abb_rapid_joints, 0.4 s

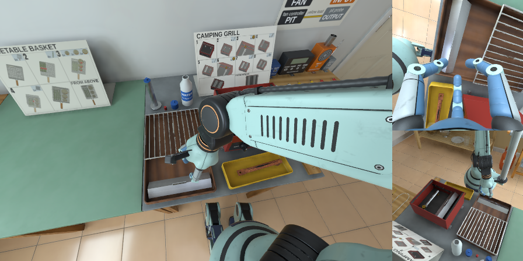R joints -37 -15 134 9 46 35, 197 219 135, -4 25 -97, 100 -7 -6, 37, tips 0 -30 147, 23 13 147, -21 12 147. Torso joints 191. Base. Head 0 57. Camera 47 210 576, 54 0 -84, 0 -100 0
MoveAbsJ [-37.2,-15.0,134.4,9.2,46.0,34.9], vmax, fine, tool0;
g_MoveTo 37.5;
Set_thumb [0.0,-29.8,147.1];
Set_index [22.5,12.9,147.1];
Set_middle [-21.3,12.1,147.0];
Set_torso [190.5];
Set_base [0.0,0.0,0.0];
Set_head [-0.1,57.4];

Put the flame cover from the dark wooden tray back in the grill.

MoveAbsJ [-42.1,-12.1,138.3,12.4,38.0,22.2], vmax, fine, tool0;
g_MoveTo 29.6;
Set_thumb [0.0,-22.6,147.1];
Set_index [19.8,11.5,147.2];
Set_middle [-19.9,11.7,147.0];
